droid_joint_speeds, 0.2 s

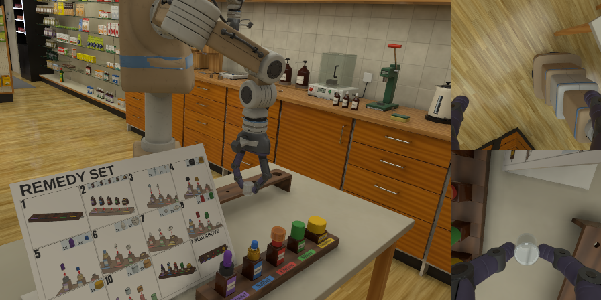R joints 68 95 -94 117 -66 -9 -18, 198 -512 158, 0 1 -100, -62 79 0, 22, tips 0 -19 146, 0 20 146. L joints -26 146 35 115 -60 40 -113, 344 323 418, 0 0 -100, 0 -100 0, 126, tips 0 75 146, 0 -74 147. Torso joints 688. Base. Camera -82 -1322 547, 24 91 -33, 97 -23 6

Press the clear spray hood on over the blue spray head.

[-0.13, 0.29, 0.03, -0.89, 0.20, 0.48, -0.59, 0.95, 0.000, 0.012, -0.006, 0.000, -0.015, -0.006, 0.00, 0.00, 0.00, 0.00, 0.00, 0.00, 0.00, 0.00, 0.000, 0.000, 0.000, 0.000, 0.000, 0.000, 0.000, 0.000, 0.000, 0.00]
